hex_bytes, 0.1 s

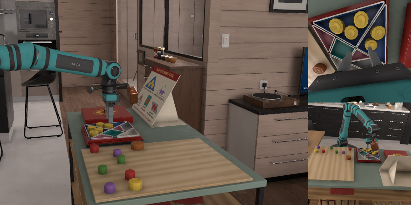R -201 426 1503, 0 100 0, -30 0 95, 48. Camera 512, 0 23 97, 100 -1 0

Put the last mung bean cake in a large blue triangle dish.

8076A37F88008008008F4
